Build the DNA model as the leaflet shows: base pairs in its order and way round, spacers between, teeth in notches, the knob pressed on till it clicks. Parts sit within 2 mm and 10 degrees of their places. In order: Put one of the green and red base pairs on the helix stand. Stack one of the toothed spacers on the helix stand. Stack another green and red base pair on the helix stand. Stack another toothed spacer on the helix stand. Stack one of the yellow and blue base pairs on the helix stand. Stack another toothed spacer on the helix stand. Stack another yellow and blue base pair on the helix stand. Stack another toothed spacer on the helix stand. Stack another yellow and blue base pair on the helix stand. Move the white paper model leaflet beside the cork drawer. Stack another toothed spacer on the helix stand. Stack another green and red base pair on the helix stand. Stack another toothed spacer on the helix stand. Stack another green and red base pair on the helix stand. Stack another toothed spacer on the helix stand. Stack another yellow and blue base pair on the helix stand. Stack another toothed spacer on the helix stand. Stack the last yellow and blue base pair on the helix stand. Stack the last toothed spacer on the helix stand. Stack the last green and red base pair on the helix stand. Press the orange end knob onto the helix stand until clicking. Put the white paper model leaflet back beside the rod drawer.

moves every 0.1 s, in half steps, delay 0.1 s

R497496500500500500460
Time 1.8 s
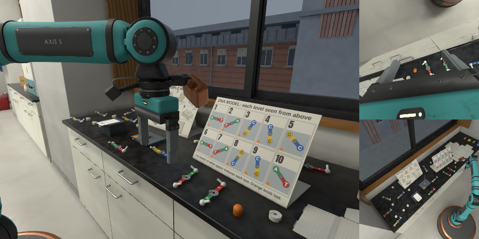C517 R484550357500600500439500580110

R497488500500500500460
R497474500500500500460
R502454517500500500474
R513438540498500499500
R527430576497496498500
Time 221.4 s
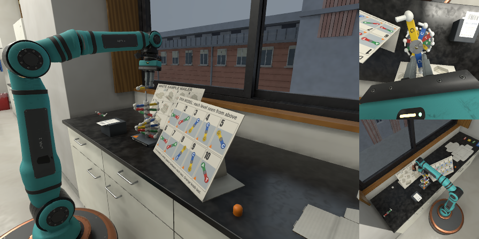C517 R457533518492598484411500545015

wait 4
R498498499
hold
hold
R497506498
R498514496
R498522496
R499528497
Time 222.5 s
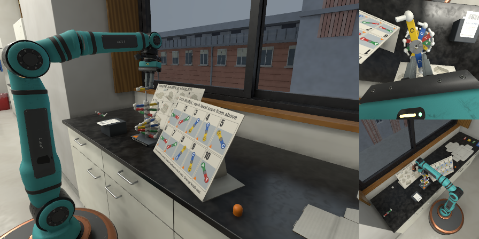C517 R456535518492598484411500545015

R498542499
R498554499
R498558499
R498552499
R498538499
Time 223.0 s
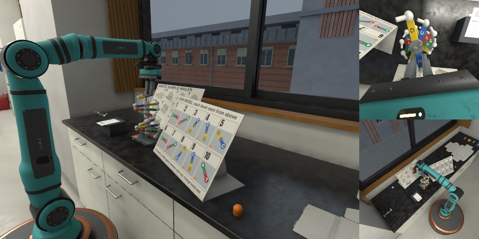C517 R456546518492598484411500545015

R498526499
hold
hold
hold
R498498499500500500517
hold
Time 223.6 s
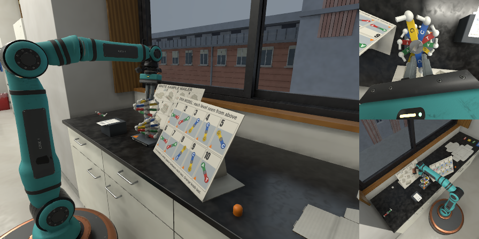C517 R456550518492598484411500545015

R498496499
R499494497
R499482497
R499468497
R498444499501496498500
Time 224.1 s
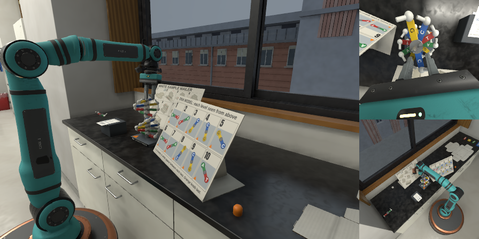C517 R456549518492598484411500545032

R495430504500492500500
R489436523500486500500
R478458550499478502500
R468492584497462501500
R458518607494444501500
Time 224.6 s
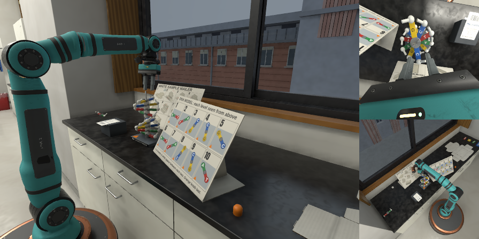C517 R454537524494598483407500536032

R453536622494428501500
R453546626494422500500
R455548626496420501500
R457546627494418499500
R462542630494418499500
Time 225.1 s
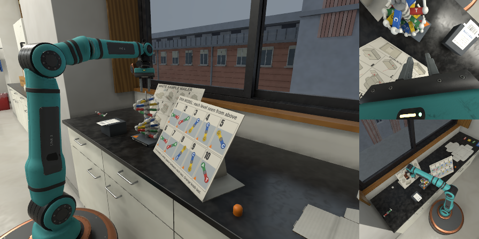C517 R446545548503598478401501488032

R466538633495418498522
R471532635495420498500
R475530635495420497500
R479530635497420496500
R483534635498418496500
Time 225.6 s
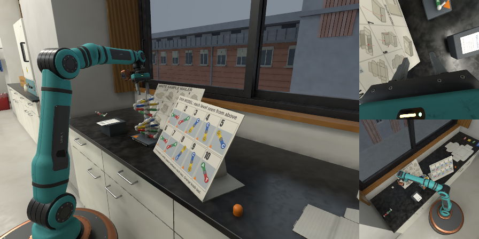C517 R438554581520596480431500428054

R489544632498418496500
R493552629499418494500
R498564624500420494500
R502570619502420494500
R506580616503420495500
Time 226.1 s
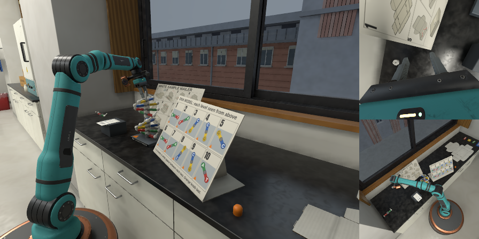C517 R436564607531595493480499402054

R508586612502420494500
R511590608502430494500
R511590604503444494500
R509584588503464498500
R507574569503480498500
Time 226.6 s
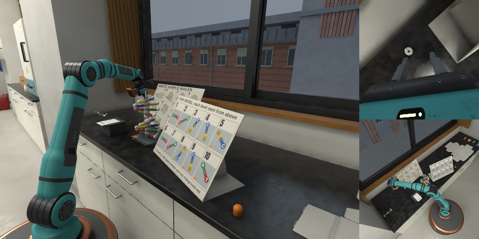C517 R437583632533594511535499406054

R503554542
R503536521
hold
R502504499
R501498497
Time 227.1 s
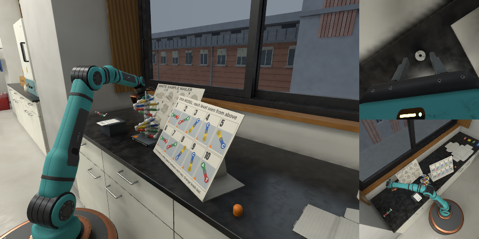C517 R438595643533593515543500410054

hold
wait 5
R501494497
hold
hold
hold
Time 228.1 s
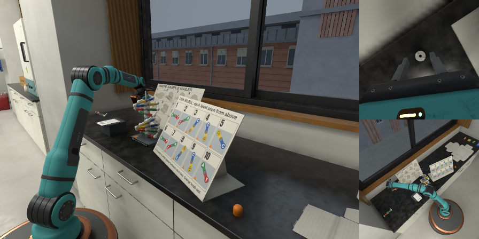C517 R439595643533593516543500410054

R500512496500496500500
R502526495500492500500
R502540495500490500500
R503542496500490500500
R501534497
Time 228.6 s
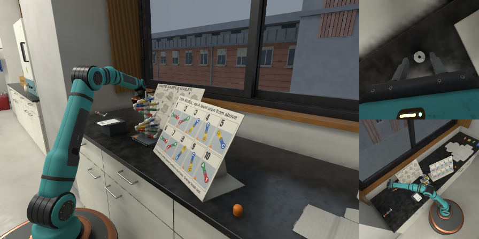C517 R439600642532593517547500412054

R499522498501498502469
hold
R498500496500500500500
R501496497
hold
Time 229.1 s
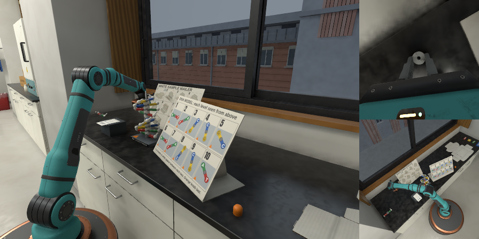C517 R439605642531593517549500413029

R501496497500500500493
hold
R499496498500500500504
hold
R499496498
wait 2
R500482496
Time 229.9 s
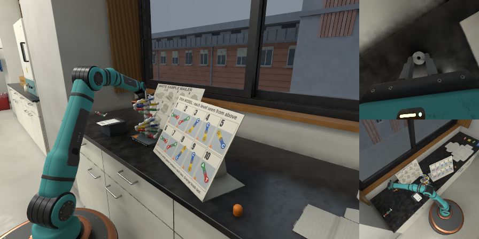C517 R439605642531593517549500413029

R499464494
R496432476
R490408454
R483392424
R480390402
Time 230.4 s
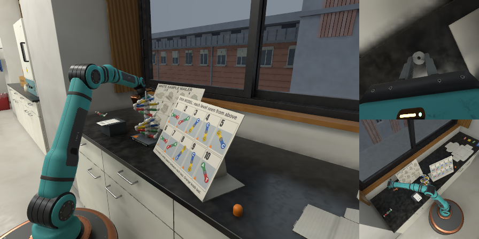C517 R438593638531593517549500413029

R480396386
R485400378500502500500
R489406373500510500500
R494410369498520501500
R500414368498534501500
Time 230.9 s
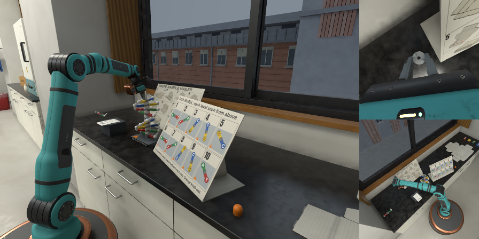C517 R435572613532593517546500411029

R504416366498544501500
R509418364500552500500
R510418362500556500500
R512422362498558501500
R515422362499558501500
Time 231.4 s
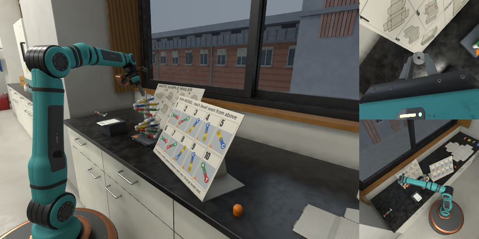C517 R436552581536593504509501400029

R518426361497556500500
R520428358498556499500
R522434357498556499500
R528440356500556500500
R532448355500552500500
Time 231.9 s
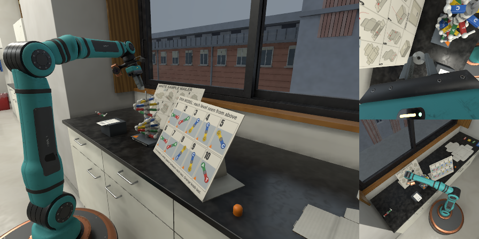C517 R440538550534593489468501405029

R538456352498544499500
R542468356498530499500
R546482366498516500500
R543492385
R536498408
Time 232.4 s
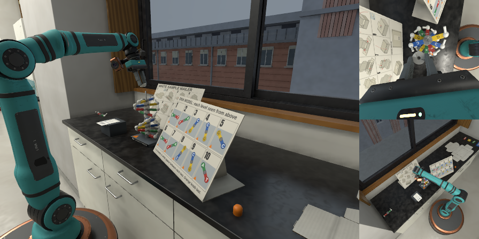C517 R449532520530594482449500414029

R524504438
R514508465
R506506485
R503502494
hold
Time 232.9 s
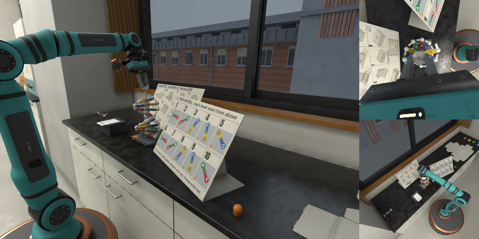C517 R453533512530593482448500414029

hold
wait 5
R496498500
hold
hold
hold
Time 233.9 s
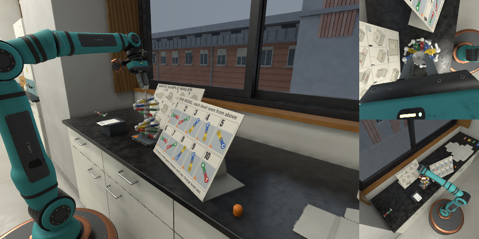C517 R453533512531593482448500414029

R500506496
R501512494
R501520494
R498524496
R498536498
R498544500
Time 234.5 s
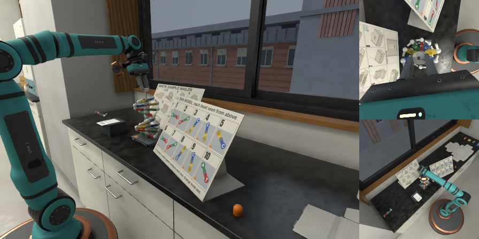C517 R453538512531593482448500414029

R498548498
R498544498
R498534498
R498522498
hold
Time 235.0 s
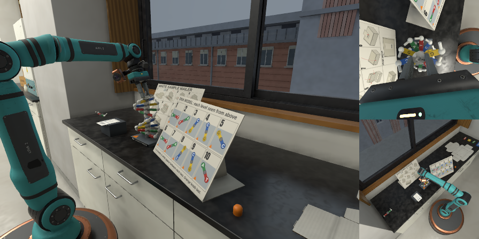C517 R453547512531593482448500414029

hold
hold
R500500498500502500517
hold
R500498498
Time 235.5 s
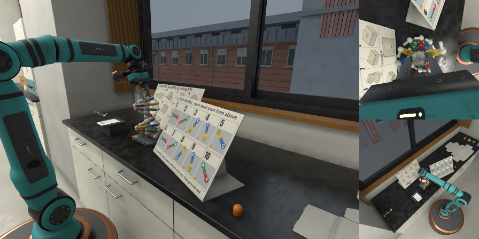C517 R453547512531593482448500415046

R498494500
R498482500
R496468502
R485448513500502500500
R469434533502508502500
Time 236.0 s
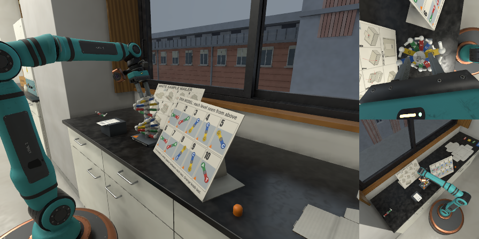C517 R453544512531593481448500415046

R444440565502524504500
R424458590505540507500
R411486604507560509500
R407502605510572510500
R409516601510580509500
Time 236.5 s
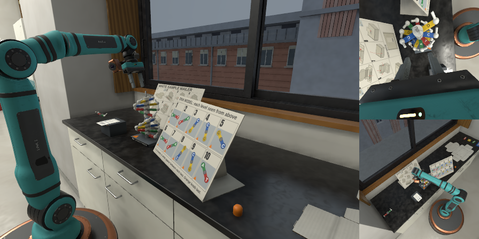C517 R439535528522595478427501431046

R411522599513582508500
R414528596514582507500
R414530596515582506500
R415534597512582503500
R414536595513582502500
